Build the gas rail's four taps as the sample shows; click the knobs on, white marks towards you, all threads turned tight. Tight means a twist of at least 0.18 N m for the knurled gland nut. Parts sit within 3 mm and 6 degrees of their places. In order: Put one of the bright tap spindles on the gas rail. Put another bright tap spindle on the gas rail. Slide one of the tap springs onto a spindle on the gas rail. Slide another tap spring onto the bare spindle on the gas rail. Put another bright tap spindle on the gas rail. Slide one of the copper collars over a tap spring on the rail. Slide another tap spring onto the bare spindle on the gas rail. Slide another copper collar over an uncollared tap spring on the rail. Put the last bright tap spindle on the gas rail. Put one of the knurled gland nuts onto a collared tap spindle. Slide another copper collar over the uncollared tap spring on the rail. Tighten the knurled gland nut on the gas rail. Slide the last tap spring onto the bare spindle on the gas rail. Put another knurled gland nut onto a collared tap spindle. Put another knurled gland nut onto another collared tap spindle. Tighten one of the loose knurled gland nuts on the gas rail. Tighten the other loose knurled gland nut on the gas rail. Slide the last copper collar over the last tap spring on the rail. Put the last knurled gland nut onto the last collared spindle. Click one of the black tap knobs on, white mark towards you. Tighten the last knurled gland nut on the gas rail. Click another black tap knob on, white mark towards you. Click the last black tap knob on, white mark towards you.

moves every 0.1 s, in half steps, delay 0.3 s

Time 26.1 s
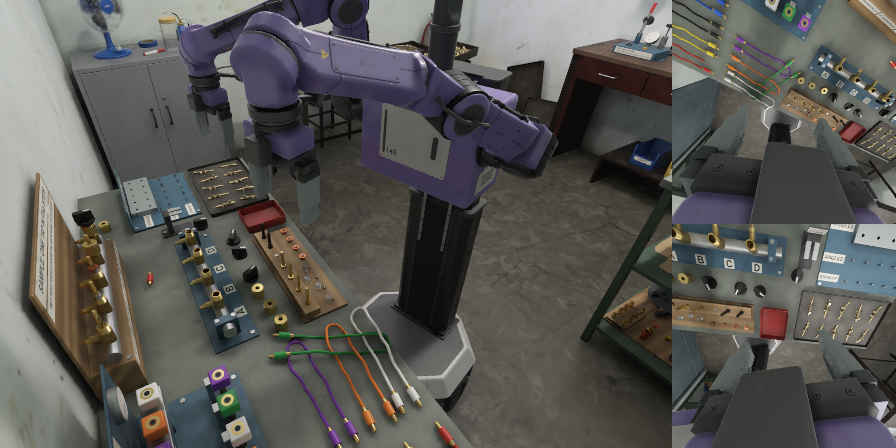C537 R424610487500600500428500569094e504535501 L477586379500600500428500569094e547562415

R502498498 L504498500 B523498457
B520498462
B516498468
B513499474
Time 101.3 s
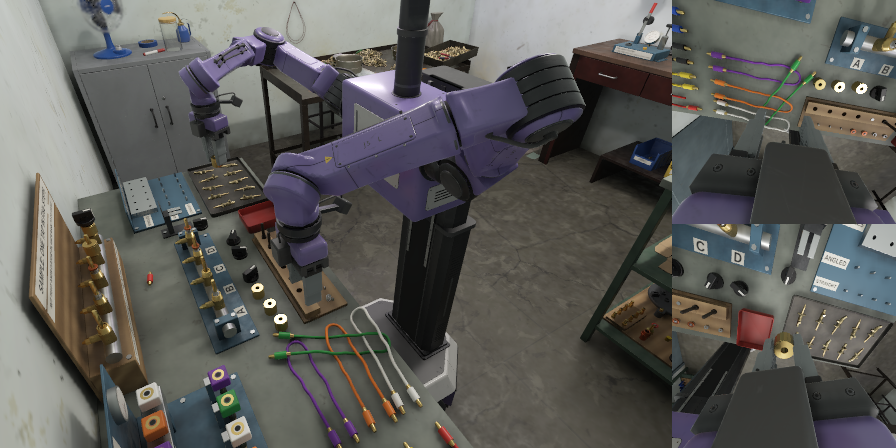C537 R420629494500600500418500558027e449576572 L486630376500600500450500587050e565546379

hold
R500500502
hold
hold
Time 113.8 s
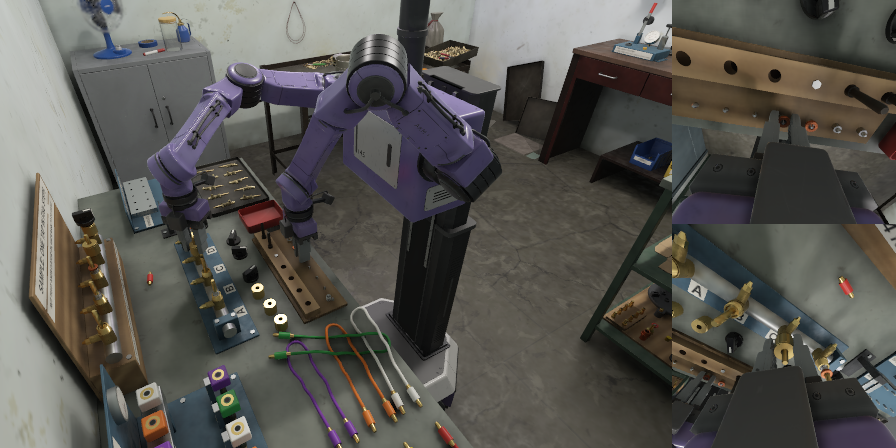C537 R418654431500600500406500534027e441584510 L478672444499600501450499587016e517548415

R500502500500640500500e516472486
R500502500500640500500
R500502500500640500500e518472484
R500502500500640500500
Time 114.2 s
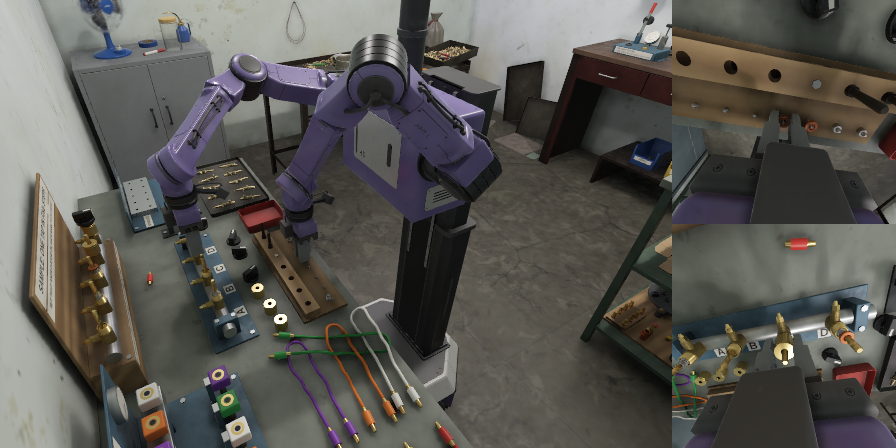C537 R418654431500600500462500593027e443579508 L478672444499600501450499587016e517548415

R500502500500640500500
R500502500500638500500e524474478
R500502500502618500500
R500502500502592500500
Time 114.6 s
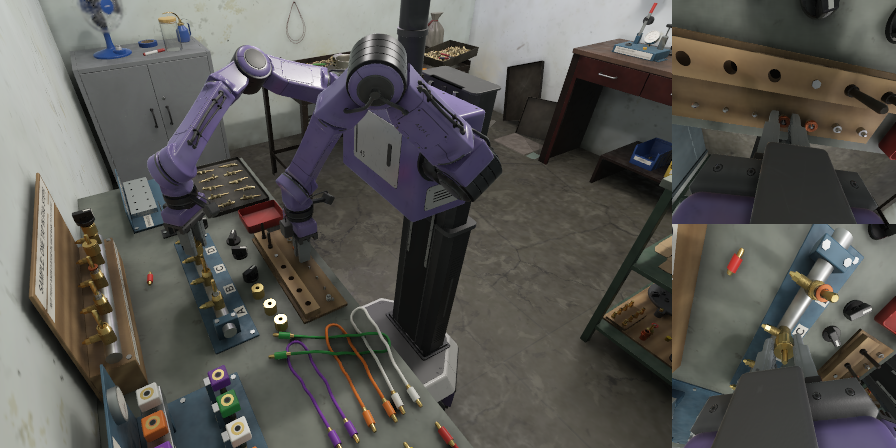C537 R418654431500600500543500590027e447573505 L478672444499600501450499587016e517548415

R500500500502560500500
R500500500500534500500
hold
hold
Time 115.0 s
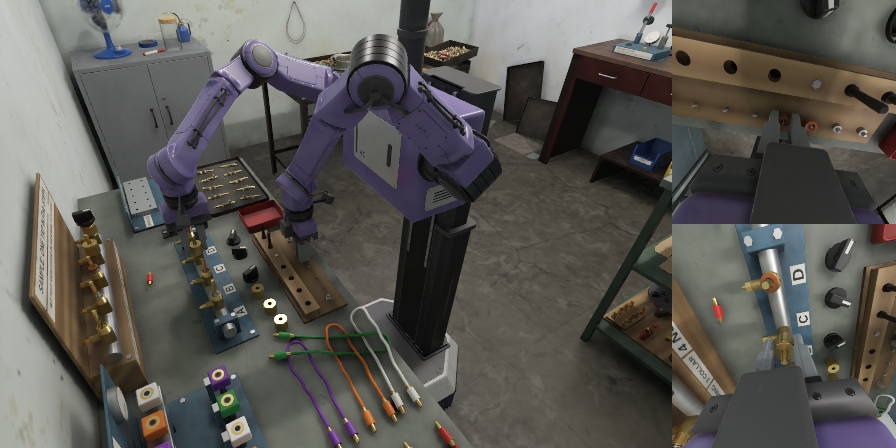C537 R418654431500600500590500545027e451569502 L478672444499600501450499587016e517548415

hold
R500500500500484500510
R500500500500464500509
R500500500500426500500e480518514
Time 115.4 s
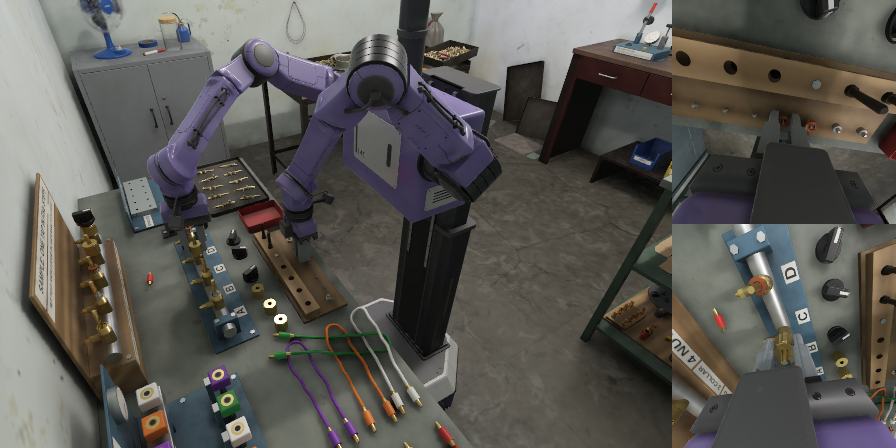C537 R418654431500600500594500535027e452568501 L478672444499600501450499587016e518548415

R500500500500394500500
R500500500500372500500
R500500502500362500500e472532521
R500500500500360500500
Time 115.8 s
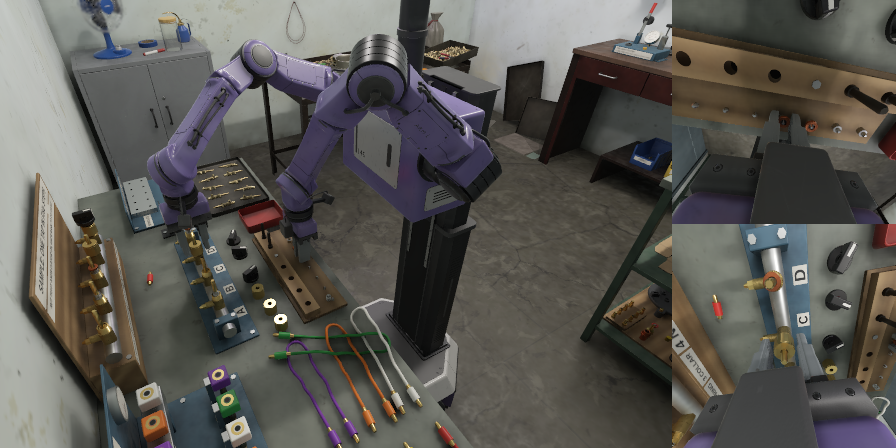C537 R418654431500600500581500559036e451569502 L478672444499600501450499587016e518548415

R500500500500360500500
R500500500500360500500e480532518
R500500500500360500500
R500500500500360500500e480538514
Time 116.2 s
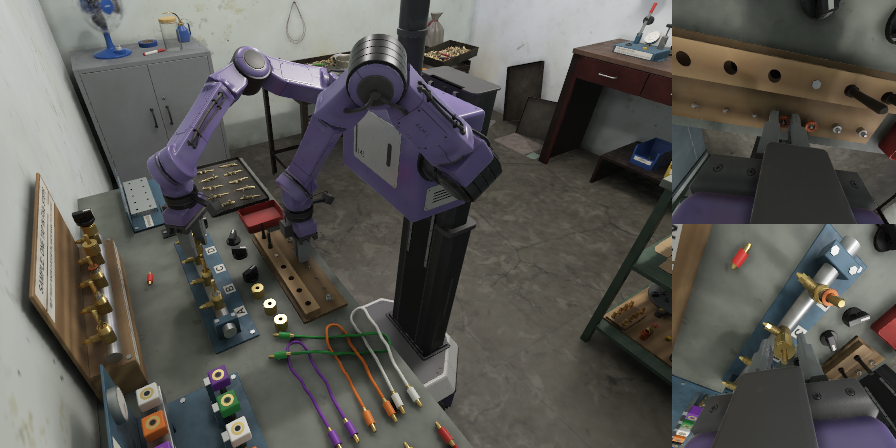C537 R418654431500600500513500599036e446574506 L478672444499600501450499587016e517548415

R500500500500360500500
R500502500500360500500
R500500500500358500500e487536509
R500500500500358500500
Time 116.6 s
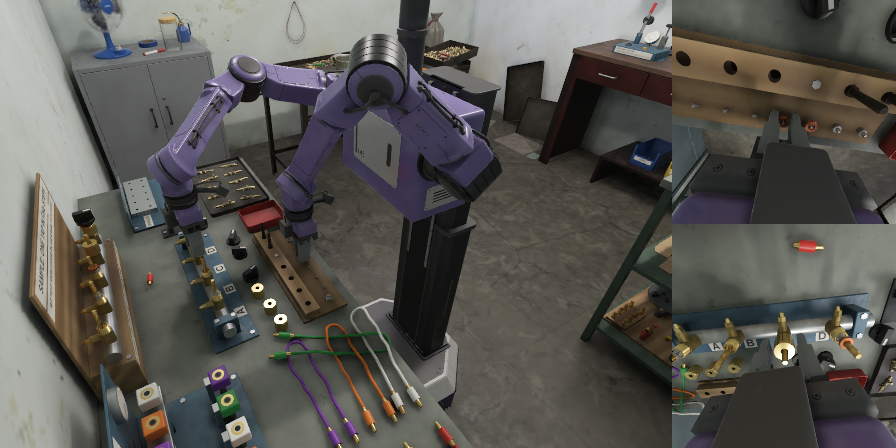C537 R418654431500600500436500577036e443580509 L478672444499600501450499587016e517548415

R500500500500360500500
R500500502500360500500e491532509
R500500500500360500500
R500500500500360500500e493536507
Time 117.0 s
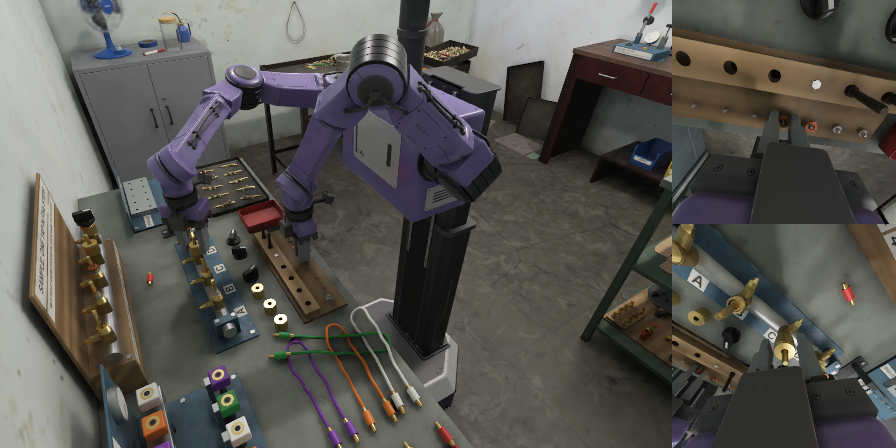C537 R418654431500600500400500503036e441586510 L478672444499600501450499587016e517548415

R500500500500360500500
R500500500500360500500e495534506
R500500500500358500500
R500500500500358500500e498534504
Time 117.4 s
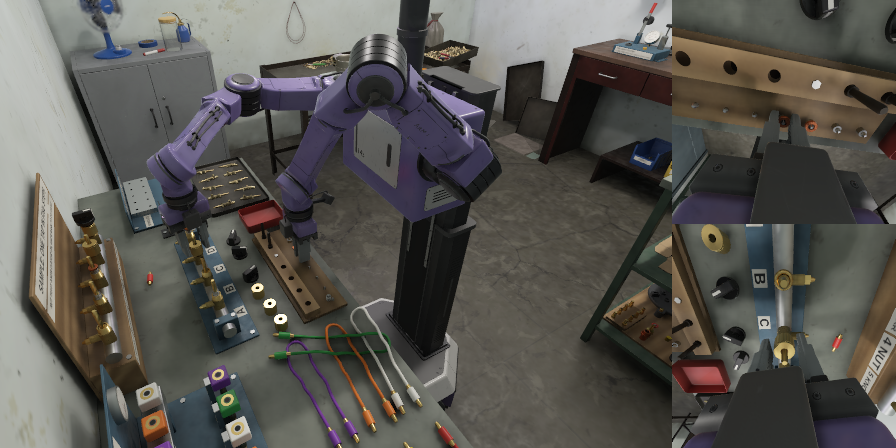C537 R418654431500600500430500428036e439591511 L478672444499600501450499587016e517548415

R500500500500360500500
R500502500500360500500e498534502
R500500500498360500500
R500500500498360500500e500534502
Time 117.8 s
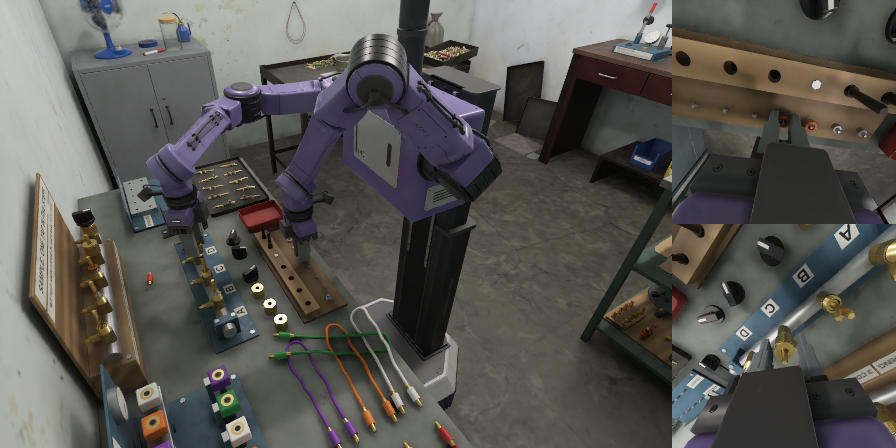C537 R418654431500600500507500400036e439596512 L478672444499600501450499587016e517548415

R500500500500364500500
R500500500500382500500
R500500500500406500500e502522496
R500500500500440500500
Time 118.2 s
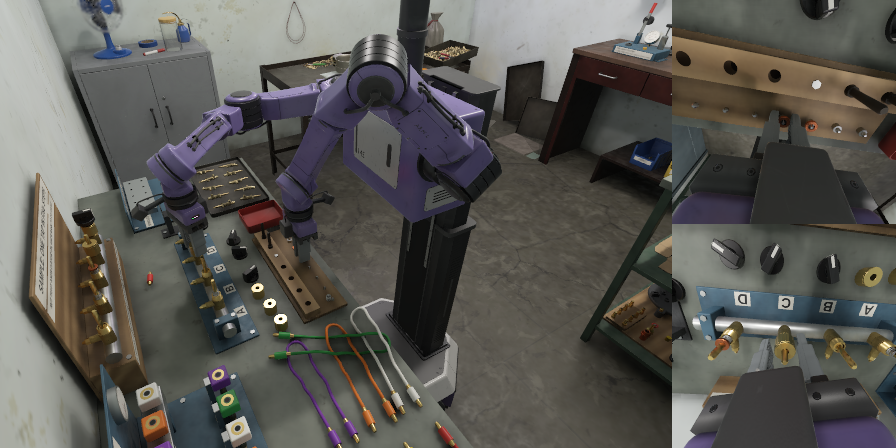C537 R418654431500600500578500437036e438602512 L478672444499600501450499587016e518548415

R500500500500466500500
hold
hold
hold
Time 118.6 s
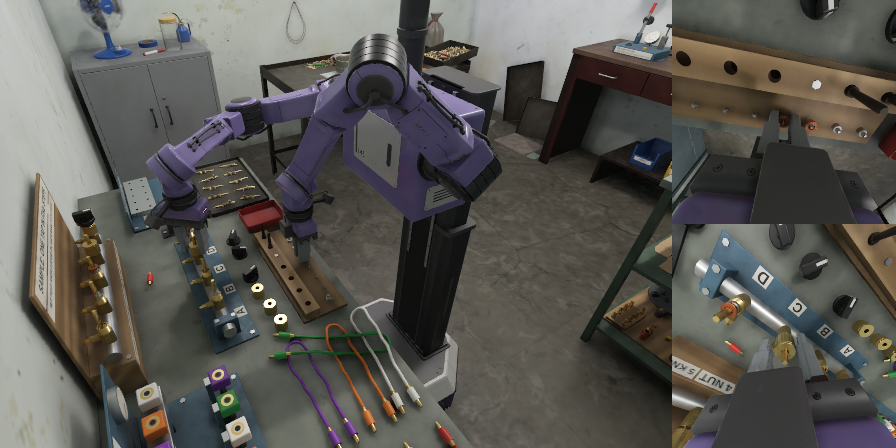C537 R418654431500600500599500485036e439606512 L478672444499600501450499587016e517548415

hold
R502500500500516500464 L500484500
R502500500500536500500 L500464498
R500500500500574500500e498486502 L493432489e542474466
R500500500500606500500 L484406478e555472453
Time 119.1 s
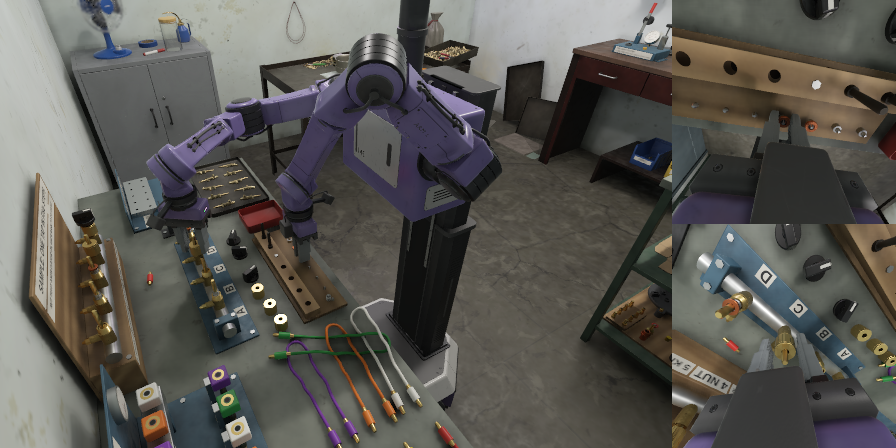C537 R418654431500600500599500489036e439606512 L478672444499600501450499587016e517548415

R500500500500630500500 L468390461e560476442
R500500500500638500500 L453390445e554484443
R500500500500640500500 L439400427e538496446
R500500500502640500500 L430416416e521508454
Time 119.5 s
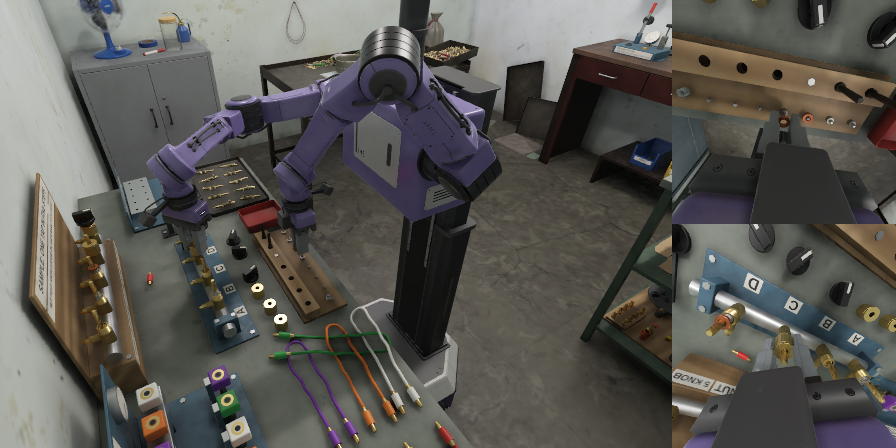C537 R418654431500600500589500455026e439604512 L477662442499600501450499587016e523544411

R500500500502640500500 L421432405e502518458
R500500500502640500500 L416448399e488528463
R500500500502642500500 L412462394e475534467
R500500500502642500500 L411474392e467542472
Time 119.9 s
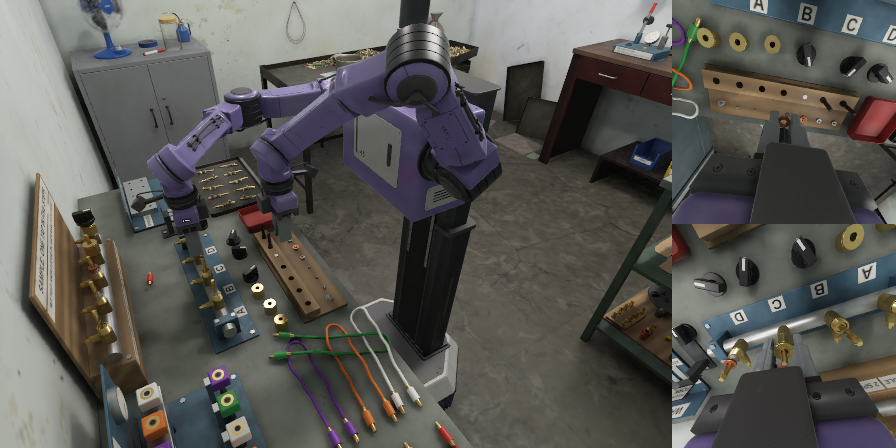C537 R418654431500600500527500404026e438599512 L468645431499600501451499587016e531543401

R500500500502642500500 L411484392e458548478
R500500502502640500500 L414494397e452554481
R500500502502640500500 L428500414e457550488
R500500500500640500500 L446504436e465540492
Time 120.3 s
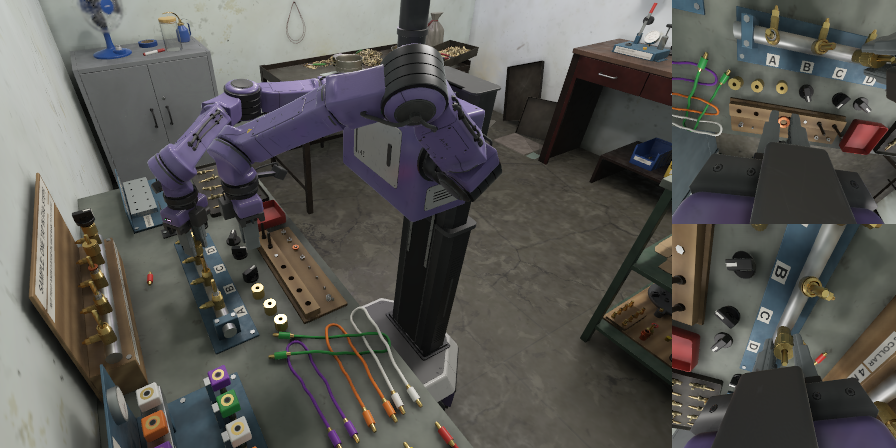C537 R418654431500600500447500415026e439594512 L453637414500600501450499587016e528548395

R500500500500640500500 L468504462e478526498
R500500500500640500500 L482504482e486514499
R500500500500642500500 L491502493
R500500500500642500500
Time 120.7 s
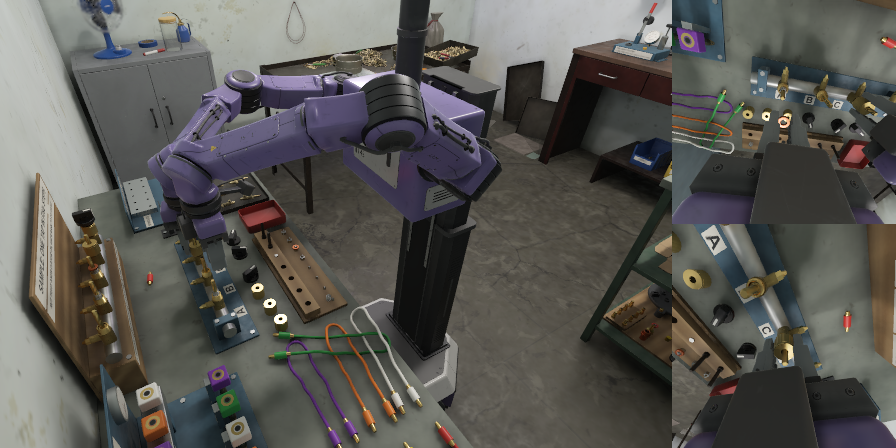C537 R418654431500600500402500482026e440588511 L440636398500600501450499587016e520557392

R500500500500642500500e513468487
R500500500500640500500
R500500500500640500500
R500500500500640500500e518470486
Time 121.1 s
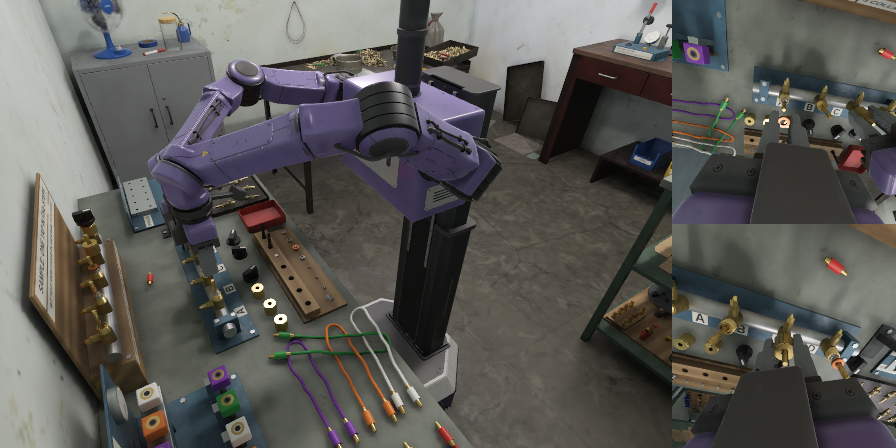C537 R418654431500600500421500561026e442582509 L438637396500600500450499587016e519559392

R500500500500640500500
R500500500500640500500
R500500500500640500500e524470480
R500500500500638500500
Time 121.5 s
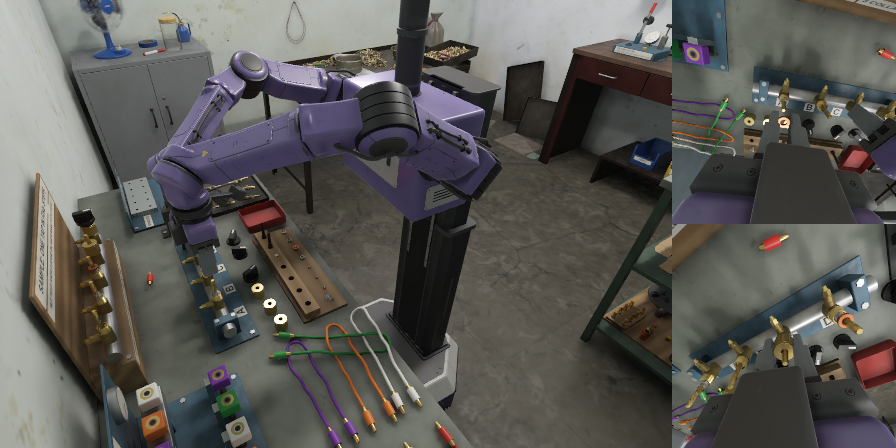C537 R418654431500600500492500600026e445576507 L438637396499600500450499587016e519559392

R500500500500618500500
R500500500500592500500e516484486
R500500500500560500500
R500500500500534500500
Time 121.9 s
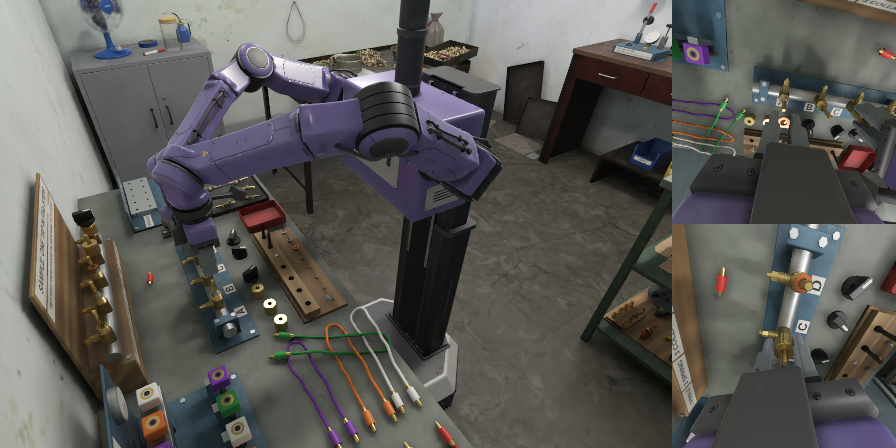C537 R418654431500600500568500573026e449571504 L438637396499600500450499587016e519559392

hold
hold
hold
hold
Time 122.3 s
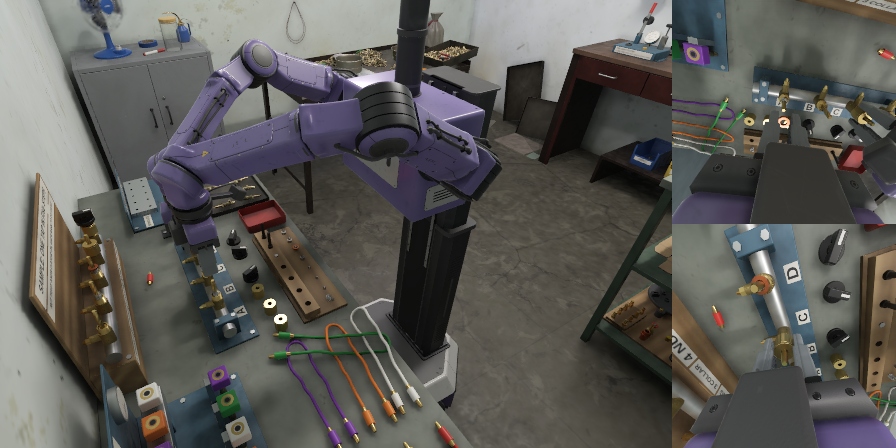C537 R418654431500600500593500538026e451569502 L438637396499600500450499587016e519559392

R500500500500484500510
R500500500500464500509 L500504500
R500500500500426500500 L502518500
R500500502500394500500e478524518 L502534500
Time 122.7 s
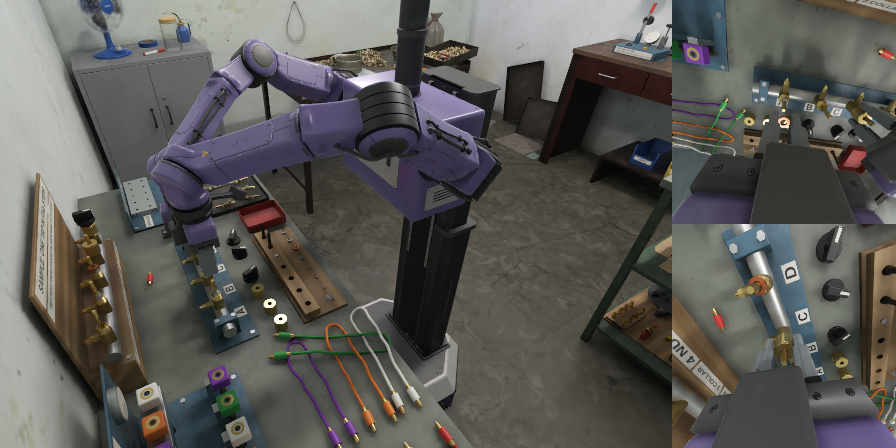C537 R418654431500600500593500536027e451569502 L438637396499600500450499587016e519559392

R500500502500372500500 L502540500
R500500500500364500500e474532521 L500538500
R498500500500360500500 L500530500
R500500500500360500500e476534518 L500522500
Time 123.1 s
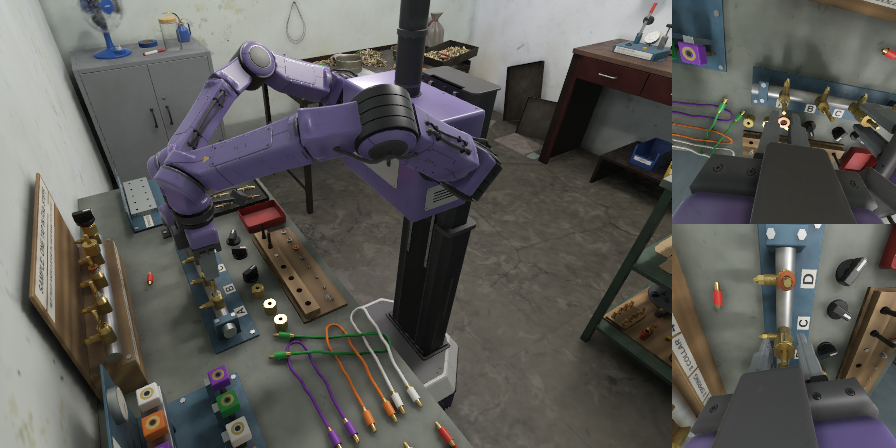C537 R418654431500600500568500573035e449570503 L438640396500600501450499587016e518559392

R500500500500360500500 L500514500
R500500500500360500500e480536516
R500500500500358500500
R500500500500360500500e484536514
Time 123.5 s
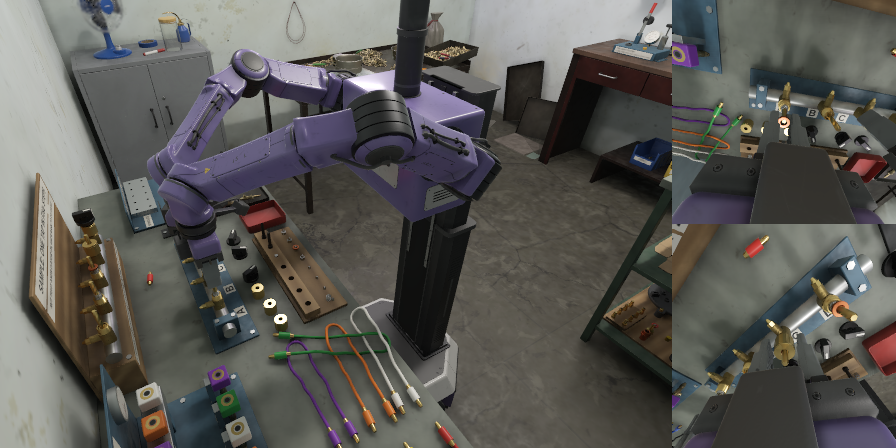C537 R418654431500600500492500600035e445576507 L438645396500600501450499587016e517561391

R500500500500360500500
R500500500500360500500e487538511
R500500500500360500500
R500500500500360500500
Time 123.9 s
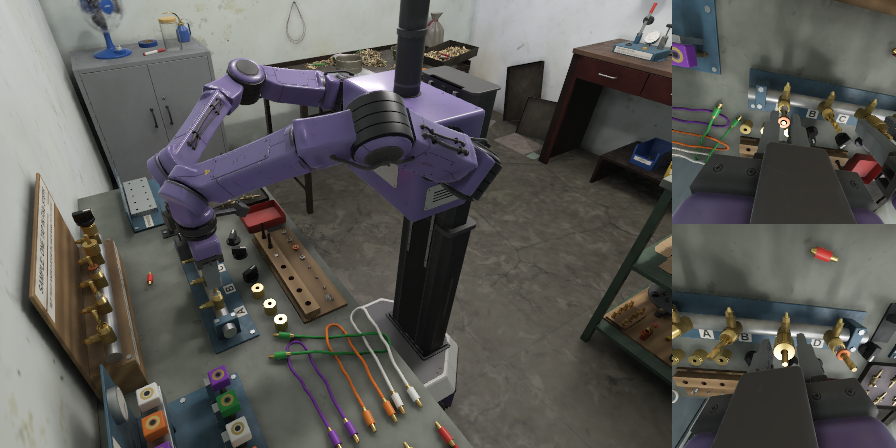C537 R418654431500600500421500561035e442582509 L438646396499600500450499587016e517561391

R500500500500360500500e491534505
R500500500500358500500
R500500500500358500500
R500500500500360500500e495532506
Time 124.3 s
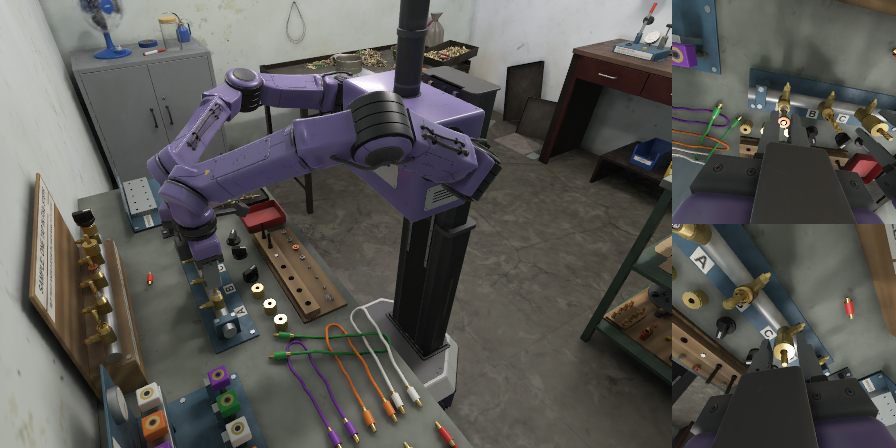C537 R418654431500600500401500483035e440587511 L438646396499600500450499587016e517562391

R500500500500360500500
R500500502500360500500e496534504
R500500502500360500500
R502500500500360500500e498534504
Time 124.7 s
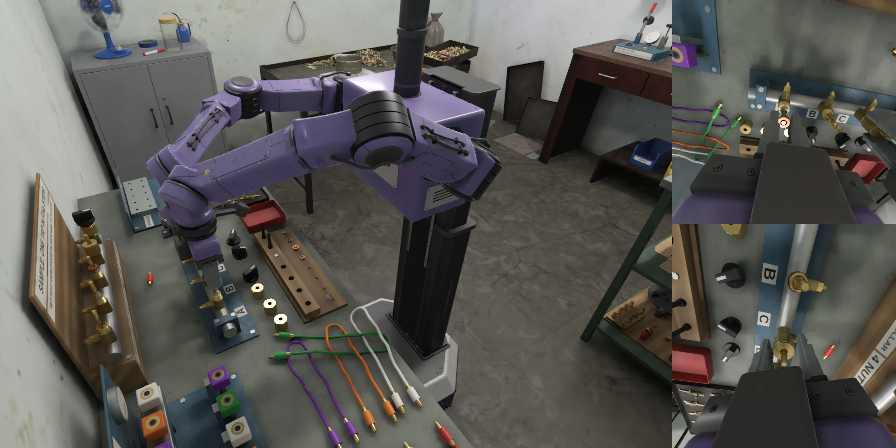C537 R418654431500600500447500415035e439593511 L438646396499600500450499587016e517562391

R502500500500360500500
R500500500498360500500e500534500 Le500500500
R500500500498358500500
R500500500500362500500e502532500
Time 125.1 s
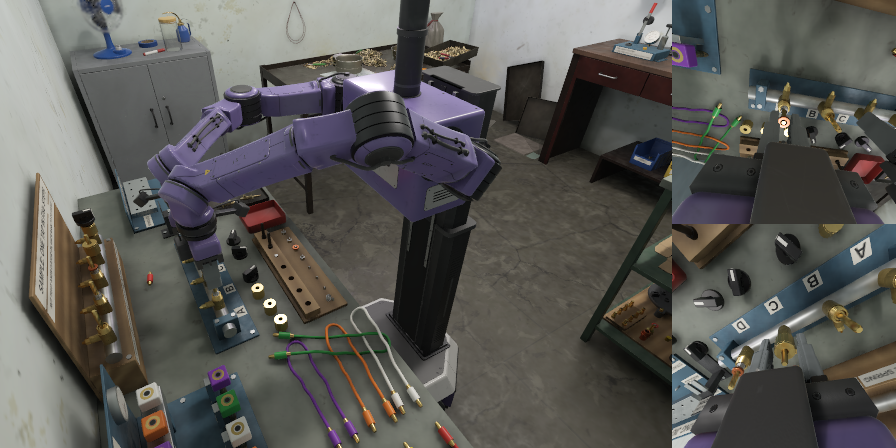C537 R418654431500600500527500404035e438598512 L438646396499600500450499587016e517562391

R500500500500382500500
R500500500500408500500
R500500500500440500500
R500500500500466500500
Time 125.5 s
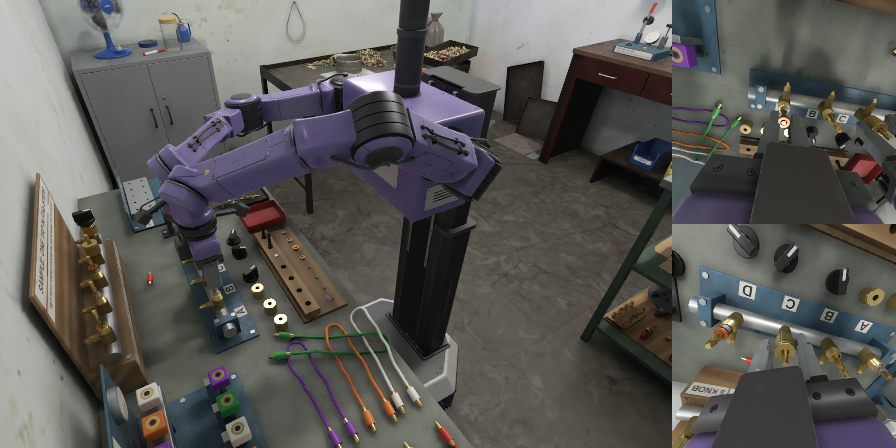C537 R418654431500600500589500454035e438603512 L438646396499600500450499587016e517562391

hold
hold
hold
hold
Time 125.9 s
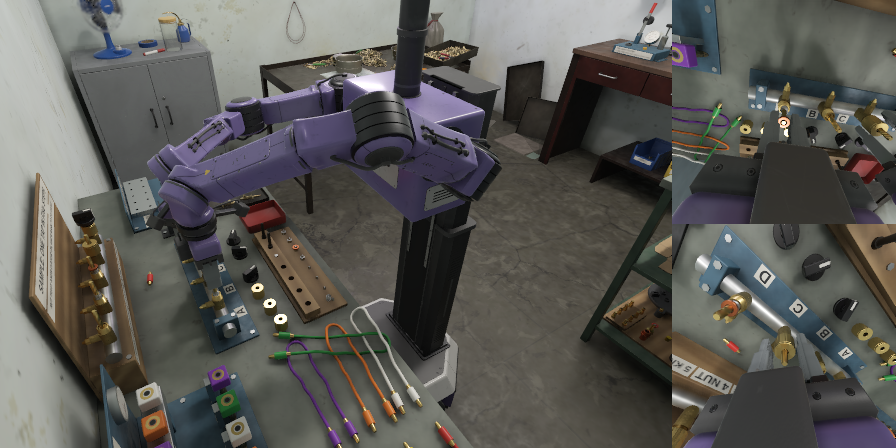C537 R418654431500600500599500488035e439606512 L438646396499600500450499587016e517562391

R500500500500516500464 L500510500
R500500500500536500500e500498500 L500522500
R500500500500574500500 L500532500
R500500500500606500500e498482500 L500534502
R500500500500630500500 L500528502
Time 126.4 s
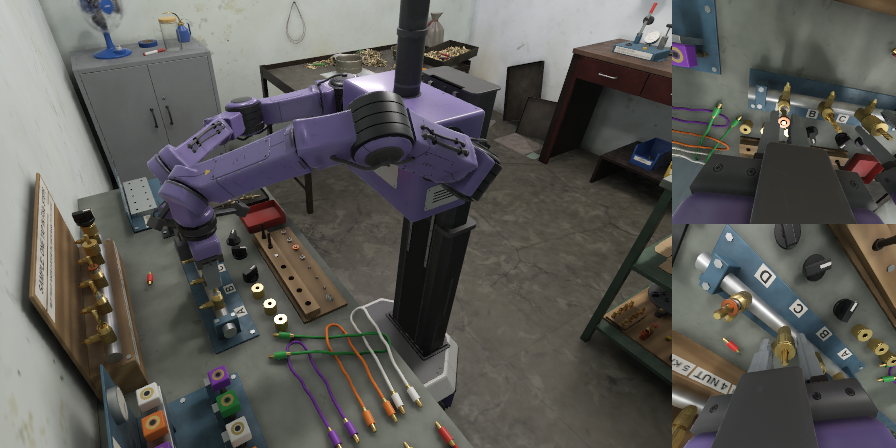C537 R418654431500600500599500487034e439606512 L438646396499600501450499587016e517562391

R500500500500638500500e498474500 L500518500
R500500500502640500500 L500510500
R500500500502640500500e502474502 L500504500500500500512
R500500500502640500500
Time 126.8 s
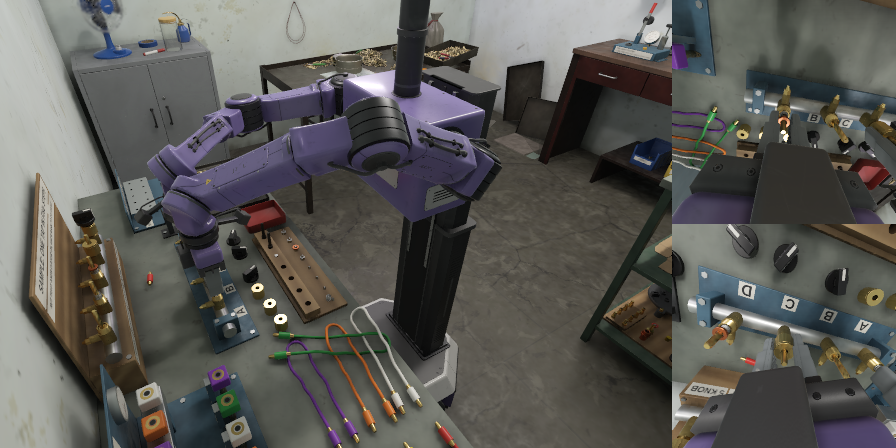C537 R418654431500600500578500438026e438603512 L438651396500600501450499587016e515564391

R500500500500640500500e502470500 L500500500
R500500500502642500500 L500484500
R500500500500642500500e503472494 L500468500
R500500500500642500500 L500448500
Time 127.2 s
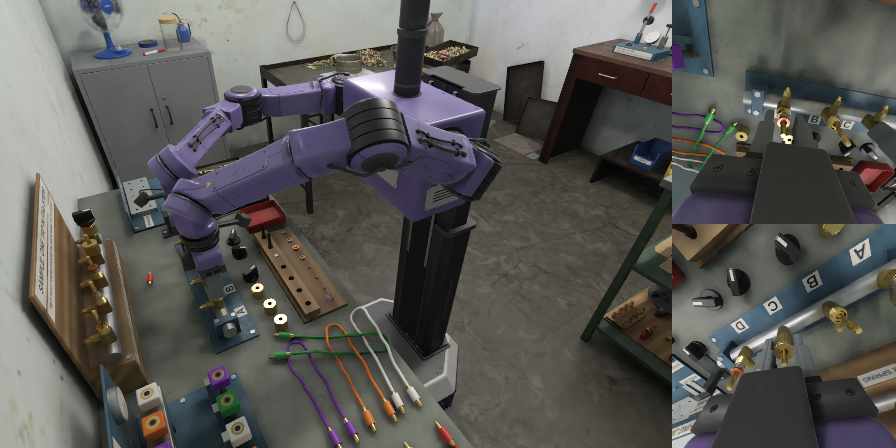C537 R418654431500600500507500400026e438598512 L438652396499600500450499587028e515564391

R500500500500640500500e504472496 L506440501500502500494
R500500500500640500500 L535444508500512500500
R500500500500640500500 L573454514500522500500e567452475
R500500500500642500500 L604468521500530500500e588446465
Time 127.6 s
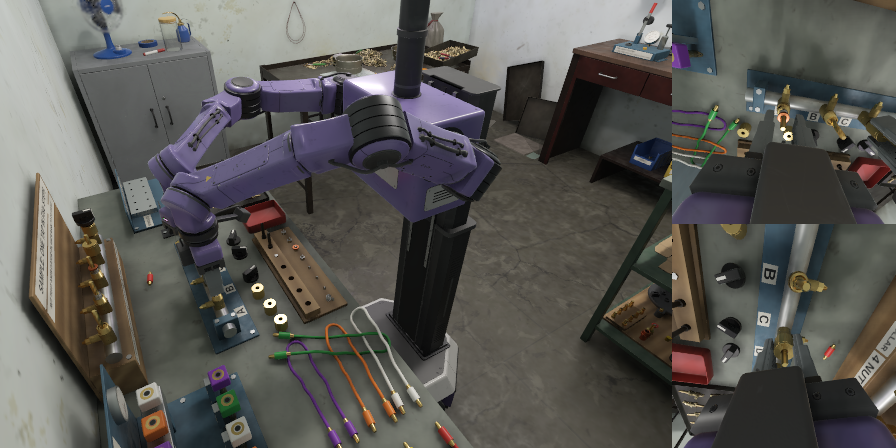C537 R418654431500600500431500428026e439592512 L438648396499600500450499587028e516562392

R500500500500642500500 L622478527500534500500e598450464
R500500500500640500500 L628490529500534498500e600458466
R500500500500640500500 L630502529500534498500e598470468
R500500500500640500500 L628516529500534498500e592480467
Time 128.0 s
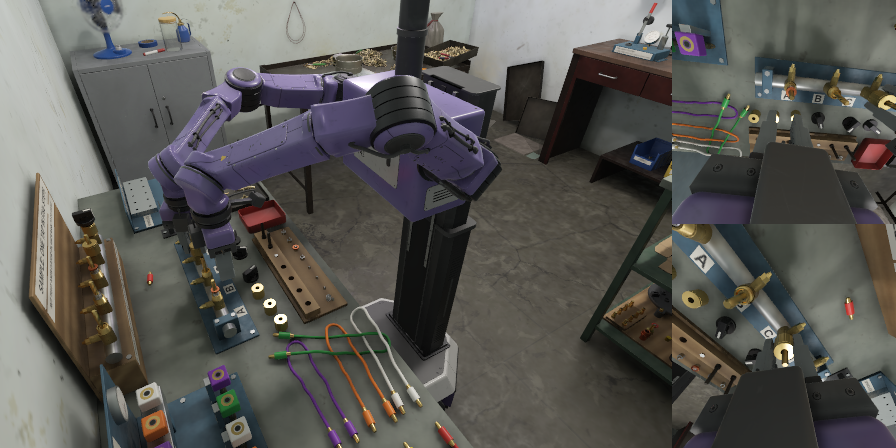C537 R418654431500600500400500503026e440587511 L448640398499600500459499591022e526555388

R500500500500642500500 L626530529500534498500e586492469
R500500500500640500500 L620548526500534498500e572502467
R500500500500640500500 L610566523500534498500e553512469
R500500500500640500500 L592584522500534498500e527520471
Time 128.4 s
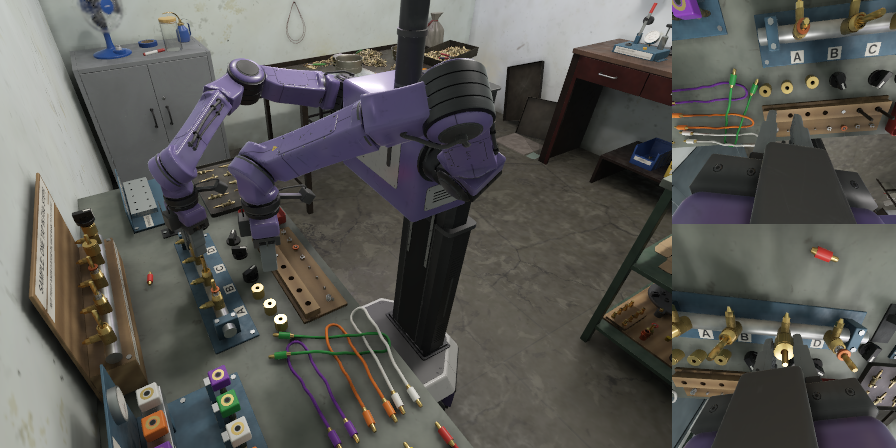C537 R418654431500600500435500576026e442581509 L469639403499600500478500598022e543548383

R500500500500642500500 L575594518500534498500e503526474
R500500500500642500500 L551586513500532498500e486528478
R500500500500638500500 L531566509500530500500e482524482
R500500502500618500500 L516542506500520500500
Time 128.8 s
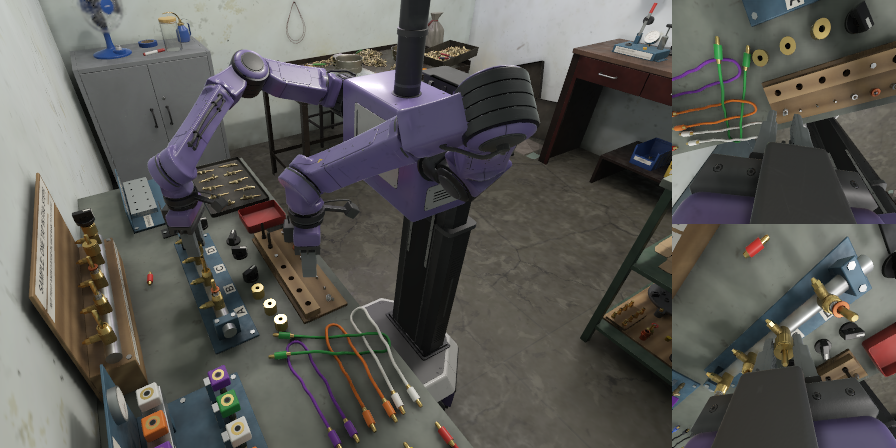C537 R418654431500600500512500599026e445576506 L488649407499600500498500600022e553549377

R498500502500594500500 L508522503500512500500
R498500502500562500500
R500500502500536500500
R500500500500518500500 L500500500
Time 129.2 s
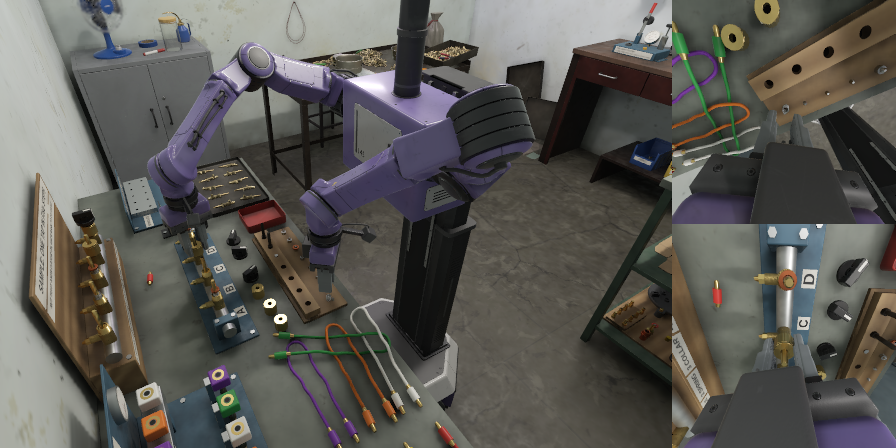C537 R418654431500600500579500561028e449571503 L495662408500600500516500599022e550554374

hold
hold
hold
hold
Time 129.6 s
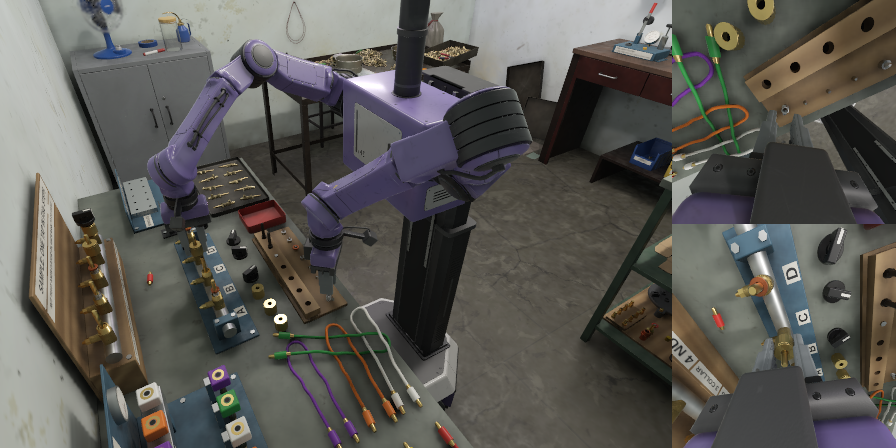C537 R418655431500600500593500537027e451569502 L496663409500600500518500598022e550554374

R500500500500502500515
Re496504502
hold
hold
R500488500
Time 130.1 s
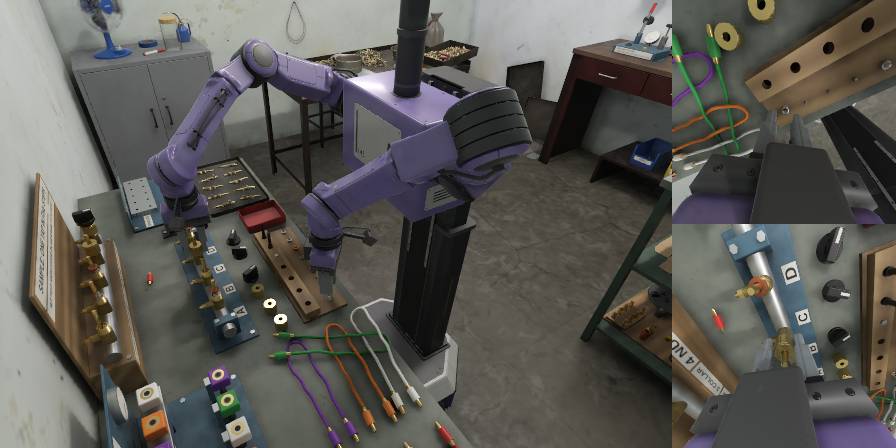C537 R418655431500600500593500536042e451569502 L495663408500600500518500598022e550554374

R500472500
R500450500
R500432500
R515426493500478500500
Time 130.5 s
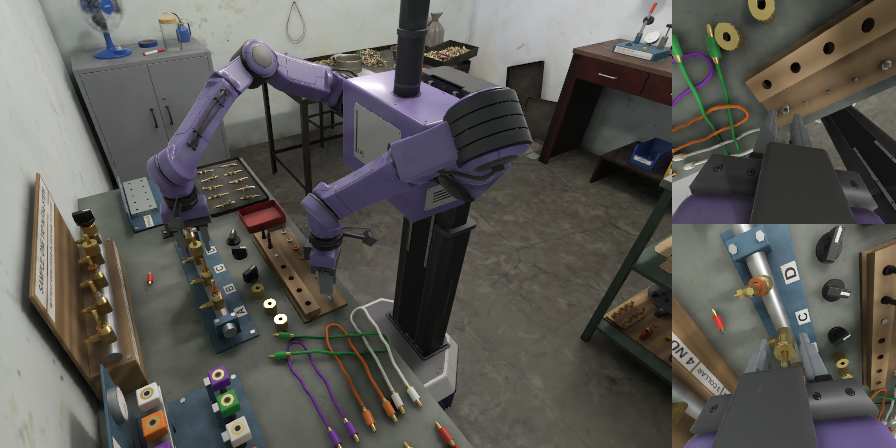C537 R418654431500600500594500535042e451569502 L495663408500600500518500598022e550554374

R540428482500440500500
R572444467502404500500
R595464457502386500500
R606490451500380500500
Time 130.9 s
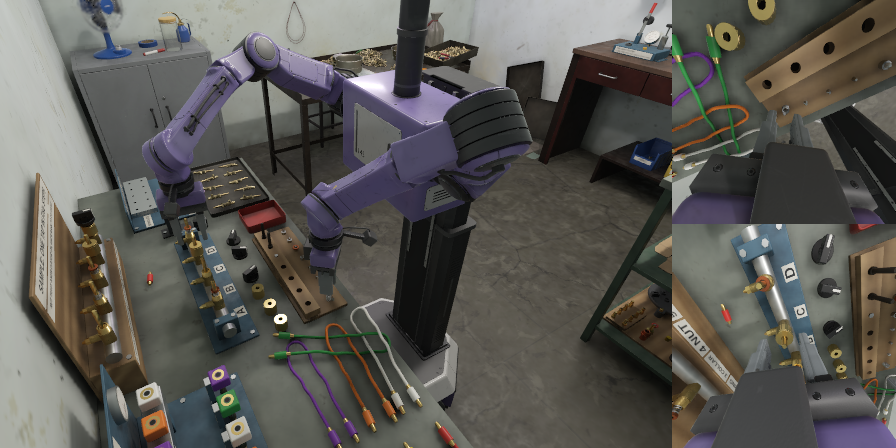C537 R418644430500600500593500537042e453565503 L495663408500600500518500598022e550554374

R608514451500380500500
R601542454500380498500e497532472
R591566459500378498500e489548469
R576588466500378498500e481566470
